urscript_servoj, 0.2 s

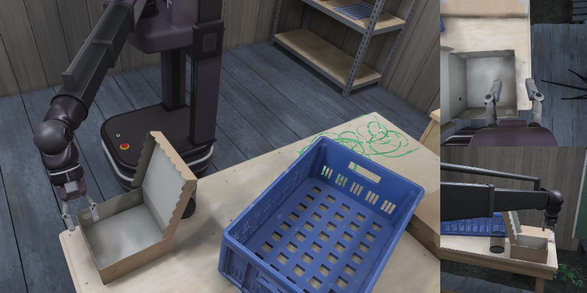R joints -58 232 232 19 -63 142, 547 908 145, -1 54 -84, 100 3 0, 40. Torso joints 559. Camera 576 1440 821, -43 -61 -67, -85 51 8
servoj([-1.0140, 0.232, 0.232, 0.3389, -1.0984, 2.4748])
rq_move(110)
set_torso([0.559])

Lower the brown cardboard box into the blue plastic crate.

servoj([-1.0136, 0.232, 0.232, 0.3428, -1.0943, 2.4725])
set_torso([0.531])
